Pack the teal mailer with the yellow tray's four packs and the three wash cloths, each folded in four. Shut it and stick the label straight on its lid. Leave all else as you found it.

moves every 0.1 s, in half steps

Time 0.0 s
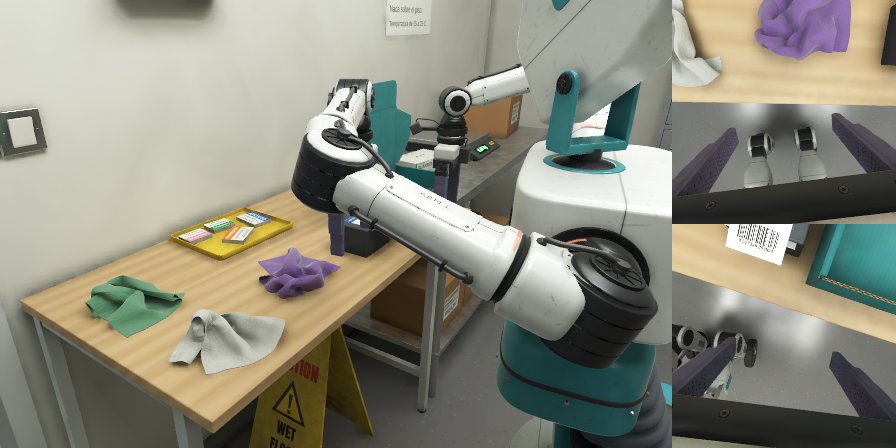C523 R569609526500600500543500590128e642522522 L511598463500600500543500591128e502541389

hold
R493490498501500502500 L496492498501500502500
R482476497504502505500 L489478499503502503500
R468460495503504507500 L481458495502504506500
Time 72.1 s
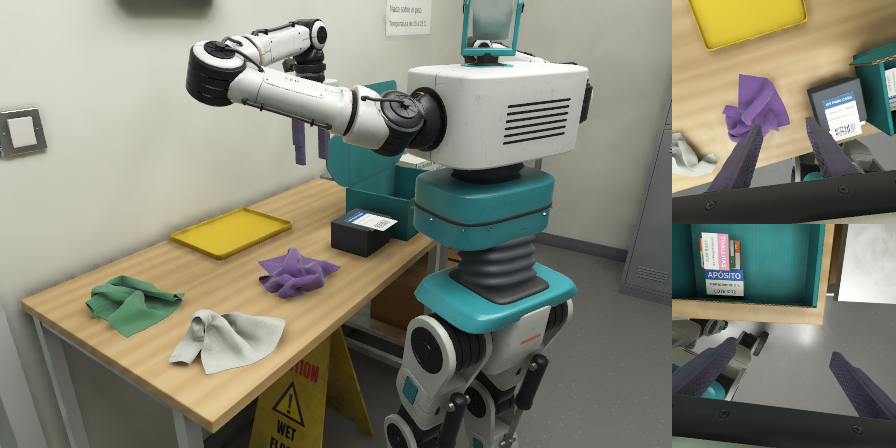C523 R594584582500600500564500577128e664540597 L489574519500600500570500571059e454519454

B496500506
B490500517
B483500531
B477499543
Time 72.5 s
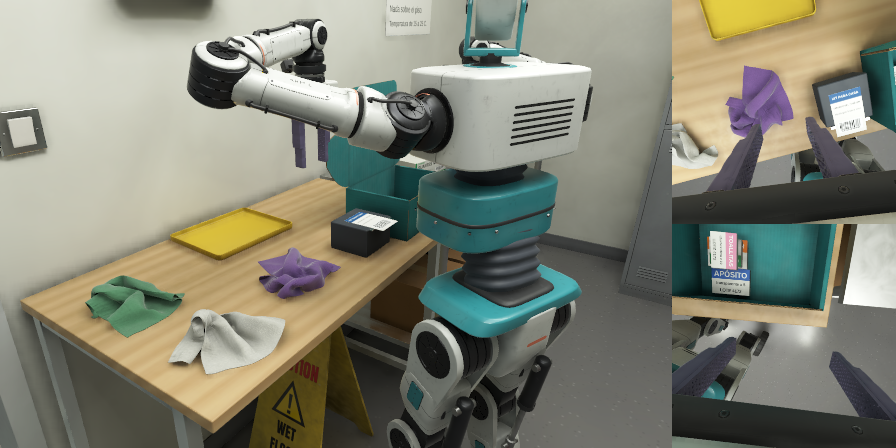C523 R591584579500600500560500580128e660540597 L489574511500600500567500575059e458519444

L499500496 B471498554
R499500498 B466498562
R499500498500498500500 B462498569
B461498572
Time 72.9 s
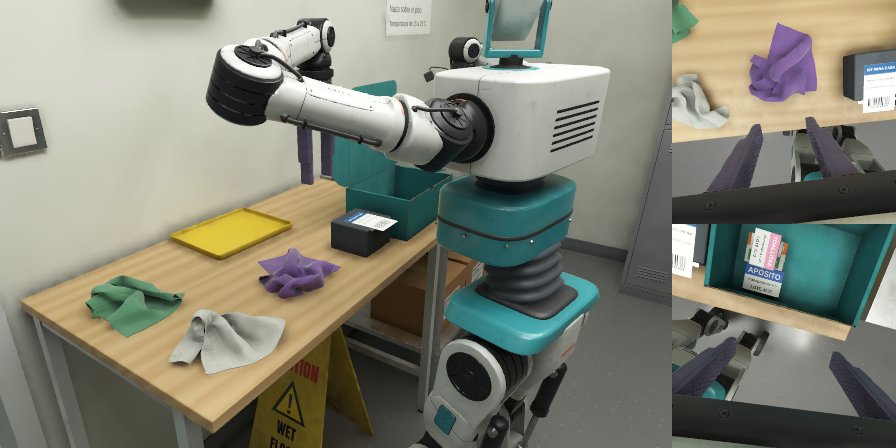C523 R581584566500600500544500590128e646540597 L495574481500600500552500586059e476520409

B460497574
B461497572
B463497568
B467498562
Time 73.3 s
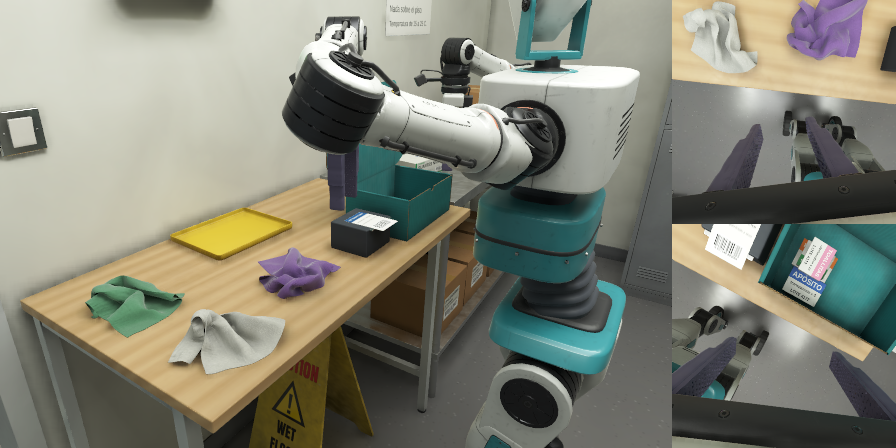C523 R574584549500600500523500597128e630540594 L508574446500600501532499595059e506520372

B471499554
B476499544
R501500502 B483499532
L500500503 B490500519
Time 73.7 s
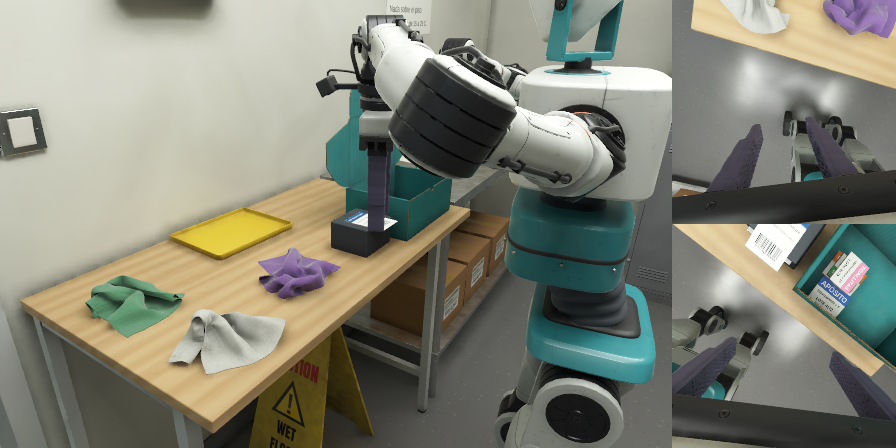C523 R572584537500600500509500600128e620540590 L521574427500600501518499598059e529520353

R500500503500502500500 B497500507
L497500503 B500500506
B501500513
B500500523
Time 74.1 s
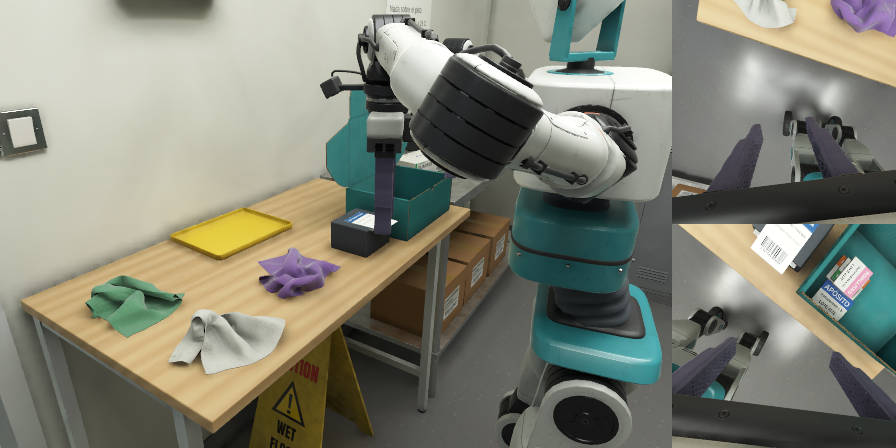C523 R570584536500600500507500600128e617540589 L522573424500600500515500599059e533519351

R499500498 B500500532
B500500540
B500500548
L502502499 B500500555
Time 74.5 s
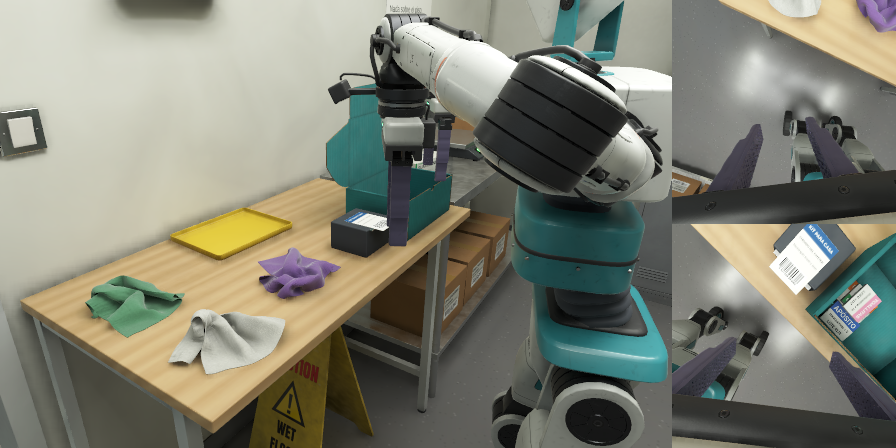C523 R560584529500600500495500600128e601540588 L526573412500600500503500600059e545519341

B500500561
B499500566
R499500498 B499500571
R499500498500498500500 L502498499 B500500575
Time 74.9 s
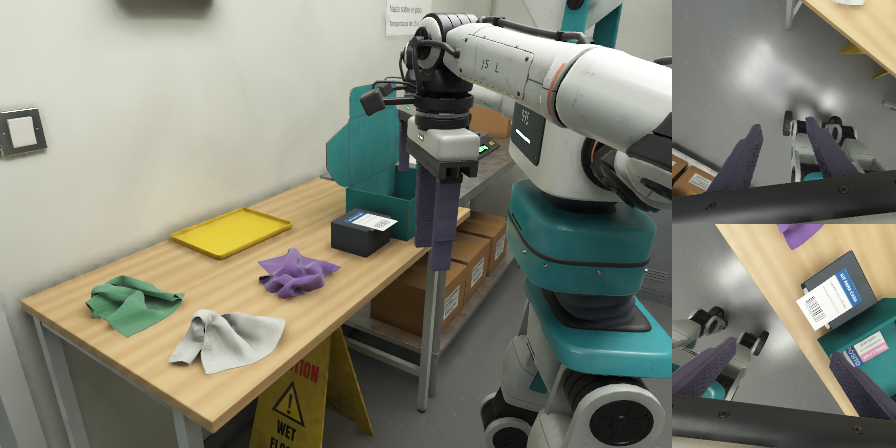C523 R548584518500600500478500597128e574540581 L535574397500600500486500599059e570520328

R500500500 B501500577
B500500579
B500500580
B500500580
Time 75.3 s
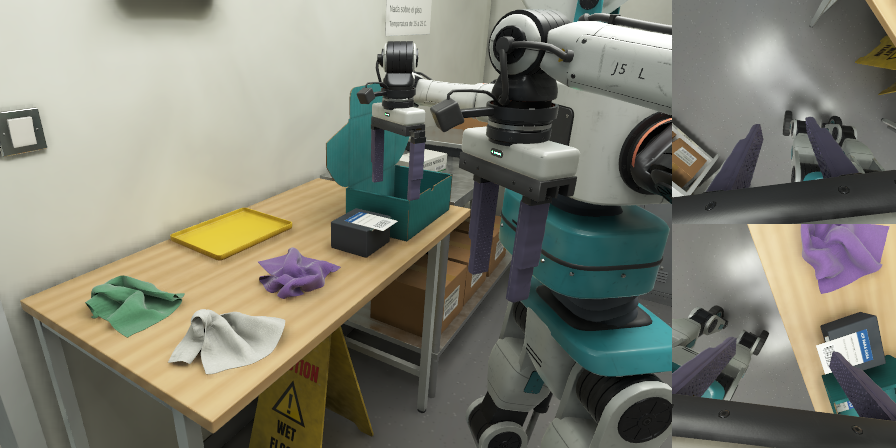C523 R533584496500600500451500587128e544540566 L554573375500600500459500591059e602520319

B500500579
B500500577
L500500500 B500500574
B500500570
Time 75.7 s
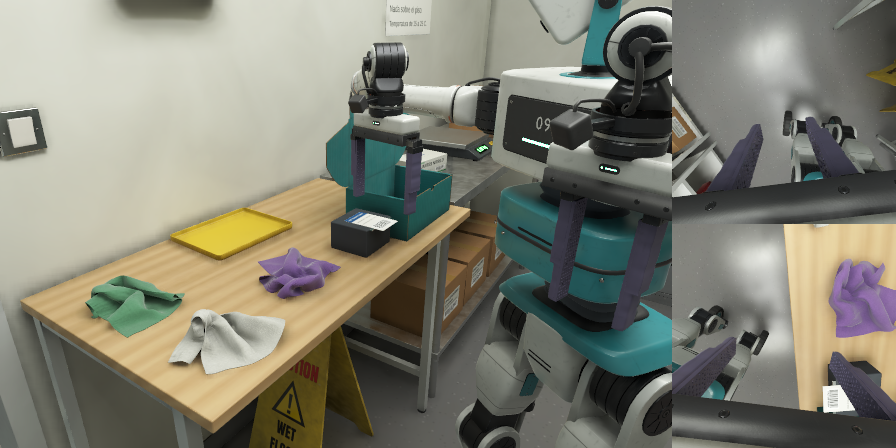C523 R526584473500600500432500573128e520540545 L574573362500600500439500579059e634520319

B500500565
B500500559
B500500553
B500500546
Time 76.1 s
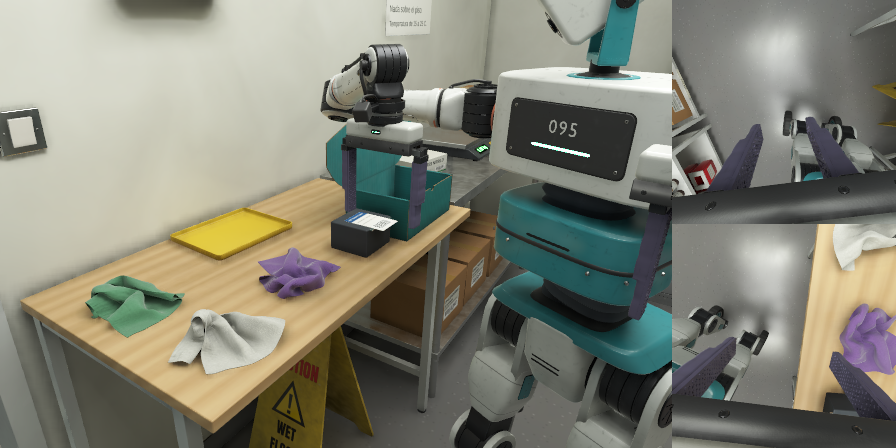C523 R524584457500600500421500561128e505540524 L590574355500600500427500568059e659520323

B500500538
L498500501 B500500529
B500500521
R500500503500502500500 B500500512
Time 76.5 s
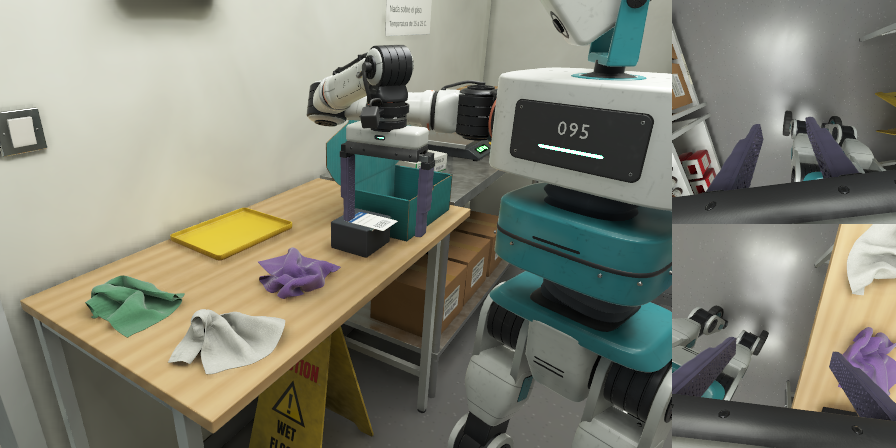C523 R524584447500600500415500552128e498540513 L601574352500600500420500560059e671519328

L497500500 B502500504
B509500500
B521500500
B534500500
